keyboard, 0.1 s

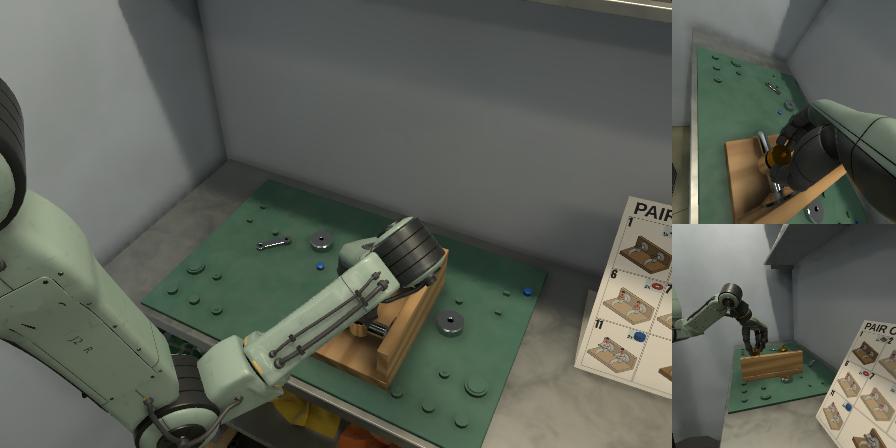R 19 722 613, 0 100 0, -29 0 96, 33, tips 19 29 148, 30 81 149, 8 82 149, -13 48 77. Base. Camera 841, -2 66 75, 100 3 0

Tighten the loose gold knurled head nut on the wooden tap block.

> s1 e9 x16 thumb 0 -1 0
